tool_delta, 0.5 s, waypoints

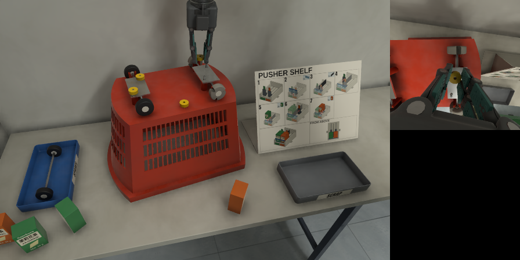R 19 386 750, -1 100 0, 100 1 5, 22. Base. Camera 746, 1 68 73, 100 -1 0

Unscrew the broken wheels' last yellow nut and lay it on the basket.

R494404527500500599495 B500500500
